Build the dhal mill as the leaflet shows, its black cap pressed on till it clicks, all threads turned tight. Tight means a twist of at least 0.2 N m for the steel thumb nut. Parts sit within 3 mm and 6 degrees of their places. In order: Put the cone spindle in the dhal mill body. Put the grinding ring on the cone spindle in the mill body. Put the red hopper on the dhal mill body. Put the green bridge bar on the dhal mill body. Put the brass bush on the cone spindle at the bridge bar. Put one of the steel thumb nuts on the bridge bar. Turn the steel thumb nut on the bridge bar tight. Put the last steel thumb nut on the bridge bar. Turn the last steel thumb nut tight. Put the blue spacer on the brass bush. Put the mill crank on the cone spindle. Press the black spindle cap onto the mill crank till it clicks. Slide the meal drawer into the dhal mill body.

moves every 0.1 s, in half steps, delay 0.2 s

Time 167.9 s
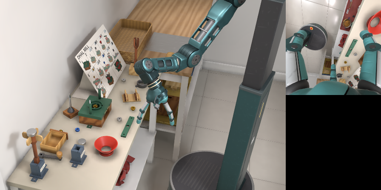C535 R528761575500600500415500553148t500416653i573542653m427542653e566710624

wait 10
B500500502
B500500508
B500500517
B500500526
R501500499 B500500534
B500500542
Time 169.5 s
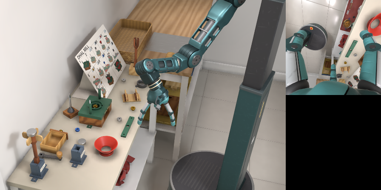C535 R530761573500600500414500551148t500416653i573542653m427542653e566710622

R501500499 B500500550
R501500499 B500500557
B500500562
B500500568
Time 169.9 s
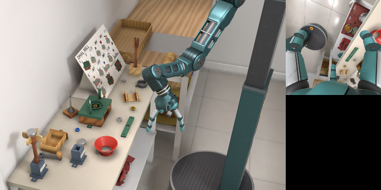C535 R539761562500600500409500541148t500416653i573542653m427542653e570710615

B500500573
B500500578
B500500581
R501500499 B500500584
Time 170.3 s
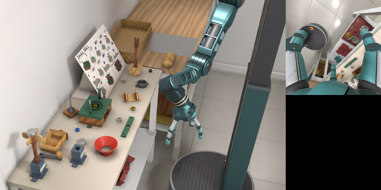C535 R557761546500600500403500523148t500416653i573542653m427542653e577710604

B500500586
B500500587
B500500588
B500500587
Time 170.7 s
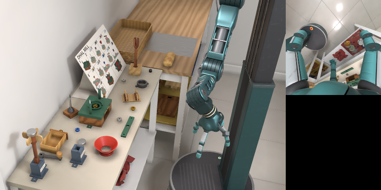C535 R584761532500600500400500499148t500416653i573542653m427542653e589710593

B500500586
B500500584
B500500580
B500500575
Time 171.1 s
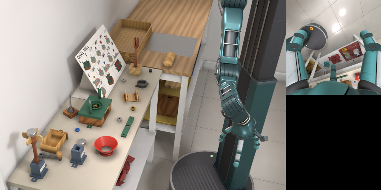C535 R614761524500600500403500474148t500416653i573542653m427542653e604710585

B500500571
R499498501 B500500566
B500500560
R499500501 B500500553
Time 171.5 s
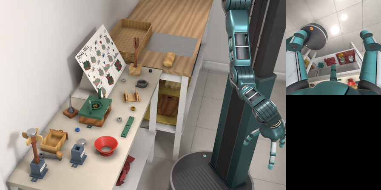C535 R642761523500600500411500454148t500416653i573542653m427542653e619710580

B500500545
R497500500 B500500537
B500500529
B500500521
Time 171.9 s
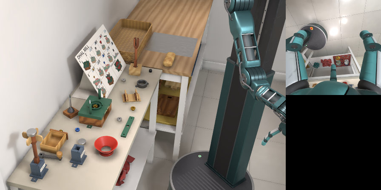C535 R661761527500600500420500440148t500416653i573542653m427542653e629710580

B500500513
R499500499 B502500505
B510500501
B523500499
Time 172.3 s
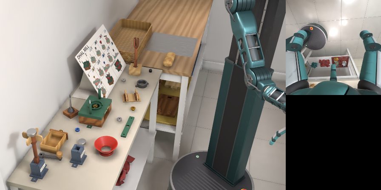C535 R669761529500600500424500435148t500416653i573542653m427542653e634710580

B538500499
B550500499
B559500500
B563500500
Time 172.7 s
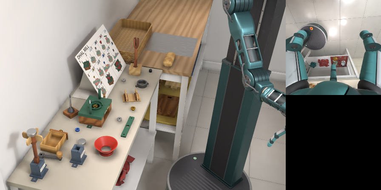C535 R664761524499600499424499435148t500416653i573542653m427542653e628710574

B563500500
B559500499
B551500500
B541500500
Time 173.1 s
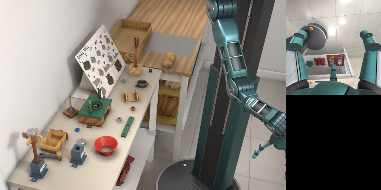C535 R643761507500600500424500435148t500416653i573542653m427542653e608710558

B528500500
R504498504
B502500495
B499500487
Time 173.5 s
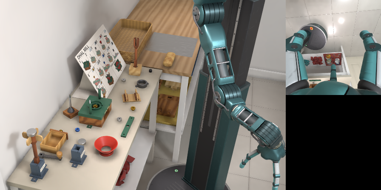C535 R629761495500600500424500435148t500416653i573542653m427542653e595710546

B500500476
R496500498 B500500465
B500500455
B500500447
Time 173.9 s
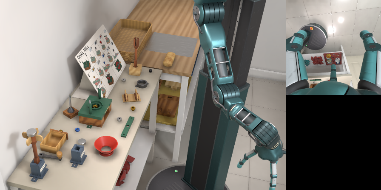C535 R626761495500600500422500437148t500416653i573542653m427542653e592710546

R499500501 B500500439
R501498504 B500500432
B500500427
B500500422
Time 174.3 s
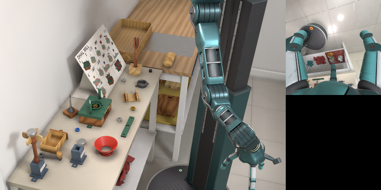C535 R607761490500600500414500450148t500416653i573542653m427542653e582710546

B500500418
B500500415
B500500415
B500500416
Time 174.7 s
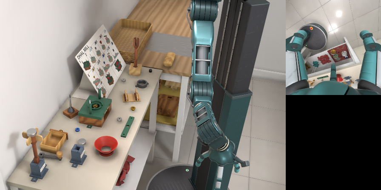C535 R579761490500600500405500470148t500416653i573542653m427542653e567710550

B500500418
R500500500 B500500421
B500500426
B500500431
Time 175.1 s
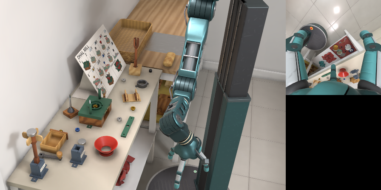C535 R550761496500600500400500494148t500416653i573542653m427542653e552710557

B500500438
B500500446
B500500456
B500500466
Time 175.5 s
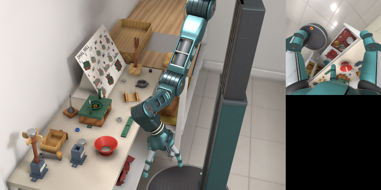C535 R526761507500600500401500514148t500416653i573542653m427542653e541710566

R501500499 B500500475
B500500485
R503500497
hold
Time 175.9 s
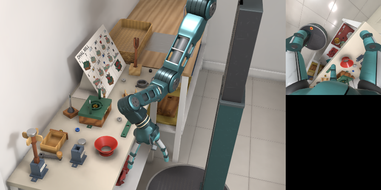C535 R515761514500600500403500525148t500416653i573542653m427542653e537710572

hold
hold
hold
R487504504494496505500t500502500i499499500m501499500
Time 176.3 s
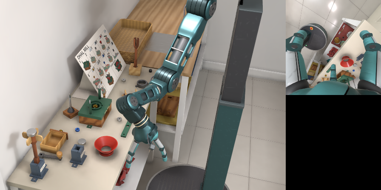C535 R515761515500600500403500526148t500416653i573542653m427542653e536710572

R471510508488492511500t500507500i494497500m506497500
R449518513480486519500t500512500i490494500m510494500
R432522515474480527500t500511500i490494500m510494500
R422520522471476533500t500508500i491495500m509495500
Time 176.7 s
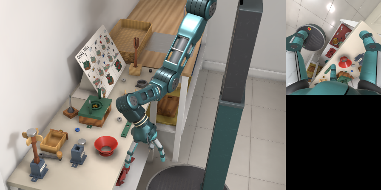C535 R513762515498600497403498524148t500417653i572541653m428541653e536712574

R420514529472472537500t500505500i491495500m509495500
R425510537476466539500t500504500i491495500m509495500
R433508546482462539500t500506500i491495500m509495500
R442504549488460536500t500507500i491495500m509495500
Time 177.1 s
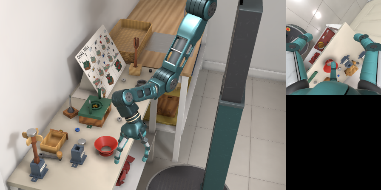C535 R496766519477594475403479509119t500431653i558533653m442533653e537717583

R446500551492460535500t500508500i490494500m510494500
R447496552495458535500t500508500i490494500m510494500
R450494552497458535500t500508500i490494500m510494500
R452490548499458534500t500508500i490494500m510494500
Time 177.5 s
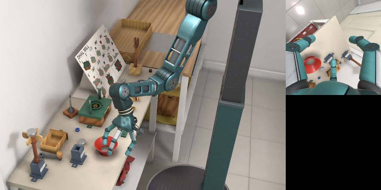C535 R483766528463583457412454486096t500439653i547527653m453527653e538722592

R450488547502460534500t500508500i489494500m511494500
R450488547505458534500t500510500i489494500m511494500
R452488548508458531500t500512500i489494500m511494500
R450488549512458530500t500512500i489493500m511493500
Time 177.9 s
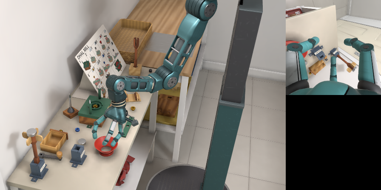C535 R472764538459572444434435463070t500450653i535520653m465520653e539724599

R447488552513460529500t500513499i490494499m510494499
R447488555518460527500t500513499i494497499m506497499
R447488558520460525500t500513500i496498500m504498500
R446488562523458522500t500506500i499499500m501499500
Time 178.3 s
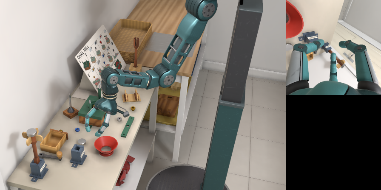C535 R462761549462568437464427442040t500465653i521512653m479512653e536724602

R443486568525458521500t500509496i485491493m515491493
R443486573529458519500t500502500i499499500m501499500
R441484580532460517500t500505499i495497498m505497498
R441482586534460512500t500514494i486492491m514492491
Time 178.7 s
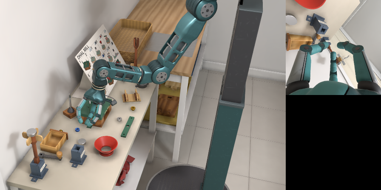C535 R452759560469572438491432427027t500476652i518510652m482510652e529721605

R443478592536462510500t500500501i505503502m495503502
R446474595537464507500t500496503i509505504m491505504
R450472596537466504500
R455470598535466503500
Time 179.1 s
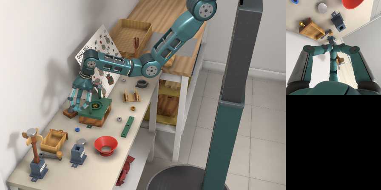C535 R439756580479583449524454415003t500487648i507504647m493504647e518714608

R459468599535468500500
R463464601534472498500
R467460599534474495500
R471460598534474495500
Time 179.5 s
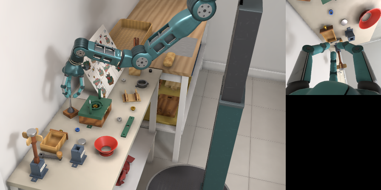C535 R430750601488594467546476414023t500480653i517510652m483510652e509706612

R474460595533476494500
R480474584529480492500
R487492567521484494500
R493516539513490496500
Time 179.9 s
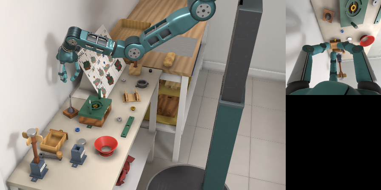C535 R424743620495599486559492420024t500480653i517510652m483510652e501698617

R497528517507496499500
R500522503
hold
hold
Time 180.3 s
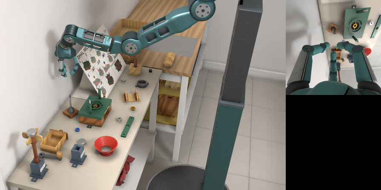C535 R422743632500600500567499425024t500480653i517510652m483510652e499694619

hold
hold
R500508500e500510500
R500524500e500524500
R500540500e500538500
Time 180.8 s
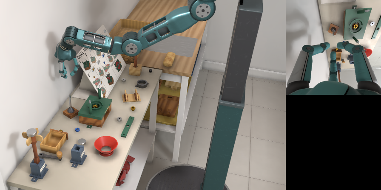C535 R422745632500600500567500425024t500480653i517510652m483510652e499695619

R500550500e500544500
R500554500e500546500
R500550500e500546500
R500546500e500546500
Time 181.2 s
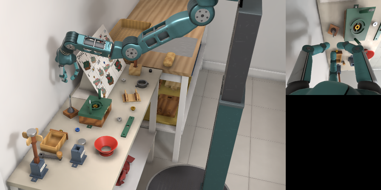C535 R422752632500600500567500425024t500480653i517510652m483510652e500702619

R500544500e500546500
R500544500e500546500
R500542500e500546500
R500534500e500544500
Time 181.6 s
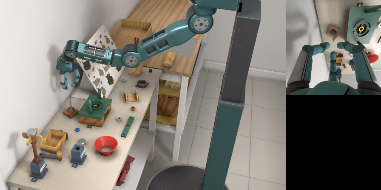C535 R422762632500600500566500425024t500480653i517510652m483510652e500711619

R500520500e500530500
hold
hold
hold
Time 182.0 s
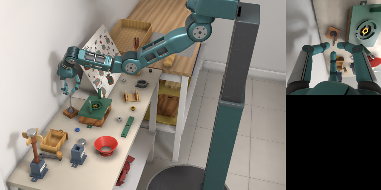C535 R422769632500600500566500425024t500480653i517510652m483510652e499720619

hold
hold
hold
hold
hold
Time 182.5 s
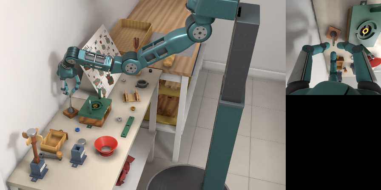C535 R422769632500600500566500425024t500480653i517510652m483510652e499720619

R500508500
R500518500
R501532501
R501542501
R500546503
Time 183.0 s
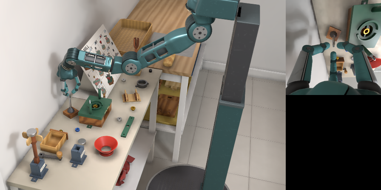C535 R422771632500600500566500425024t500480653i517510652m483510652e500720619

R499544501
R500536500
R501526499
R500514500
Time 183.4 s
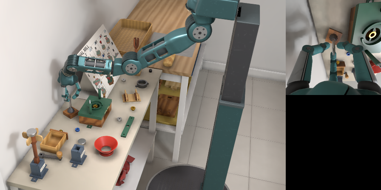C535 R422781632500600500566500425024t500480653i517510652m483510652e500720619

hold
hold
R500500500
Rt500503500i498499500m502499500
Rt500505500i496498500m504498500
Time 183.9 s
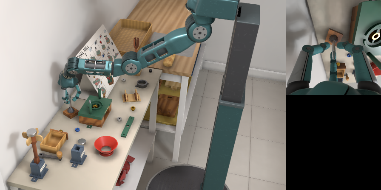C535 R422783632500600500566500425024t500480653i517510652m483510652e500720619

Rt500505500
Rt500505500i496498500m504498500
Rt500505500i496498500m504498500
Rt500505500i496498500m504498500
Rt500505500i496498500m504498500
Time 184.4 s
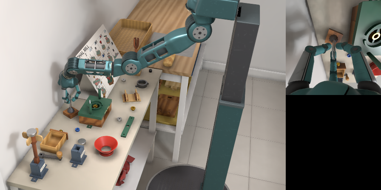C535 R422783632500600500566500425014t500486653i514508652m486508652e500720619

Rt500501500i496497500m504497500
Rt500505497i494497497m506497497
Rt500514492i484491489m516491489
Rt500522487i475485480m525485480
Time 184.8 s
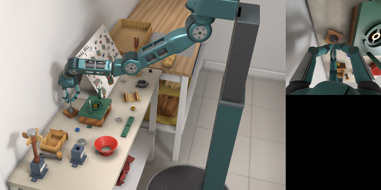C535 R422783632500600500566500425007t500489653i511506653m489506653e500720619

Rt500523485i473484478m527484478
Rt500522486
Rt500521486
hold
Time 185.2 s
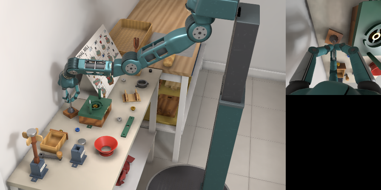C535 R422784632500600500566500425003t500492652i509505652m491505652e500720619

hold
hold
hold
R500496500
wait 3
R500496500
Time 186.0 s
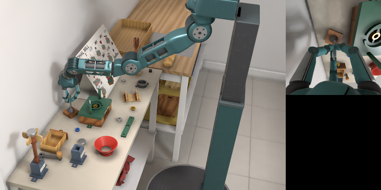C535 R422783632500600500566500425003t500492652i509505652m491505652e500720619

R500484500e500484500
R500468500e500466500
R500452500e500456500
R501442501500502500500e501458501
R501446501e501460501
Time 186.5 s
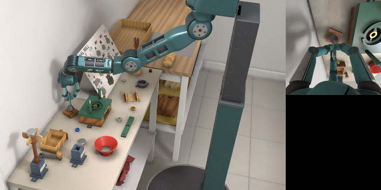C535 R422779632500600500566500425003t500492652i509505652m491505652e500717619

R500454500e500460500
R501462499e500460500
R500460500e500460500
R500460500e500460500
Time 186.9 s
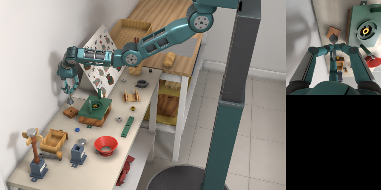C535 R422769633500600500566500425003t500492652i509505652m491505652e500709619

R500462500e500462500
R500464500e500462500
R500474500e500462500
Re500472500
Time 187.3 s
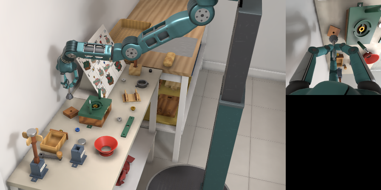C535 R422761632500600500566500425003t500492652i509505652m491505652e500700619

hold
hold
R500496500
hold
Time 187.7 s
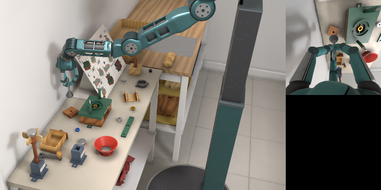C535 R422759632500600500566500425003t500492652i509505652m491505652e499695619

R503494500
R506482500500498500500
R516472499500494500500
R538472497500484500500t500520487m527485478
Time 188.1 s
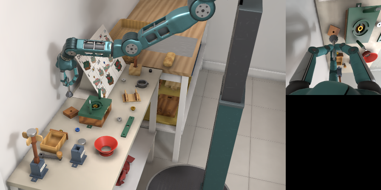C535 R422758632500600500566500425003t500492652i509505652m491505652e500695619

R562480493500474500500
R581492493500468500500
R589500493500464500500
R594508492500464500500
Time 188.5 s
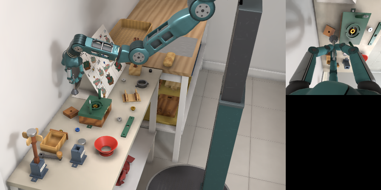C535 R429754632500600500573500432003t500492652i509505652m491505652e508706619

R585512491500466500500
R570526492499472499500
R548536496499480499500
R526540498499488499500
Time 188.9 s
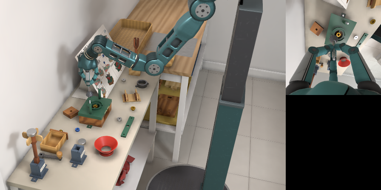C535 R448755630499600501588501453003t500492652i509505652m491505652e526720620

R508532500
R500518500
hold
hold
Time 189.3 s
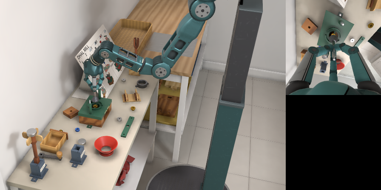C535 R455763629500600500592500462003t500492652i509505652m491505652e534725620

hold
hold
hold
hold
R500500500
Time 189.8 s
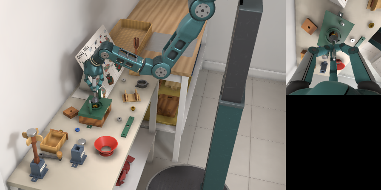C535 R455764629500600500592500462003t500492652i509505652m491505652e534725620

R500504500
R501506501500502500500
R501508501
R500508500500504500500
R500510500t500520488i472485478
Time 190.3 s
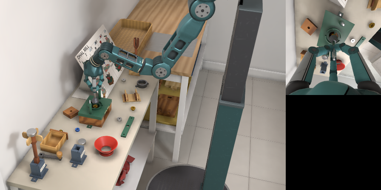C535 R455764629500600500592500461003t500492652i509505652m491505652e534725620

R500510500
R500510500500502500500
R500508500
R500508500
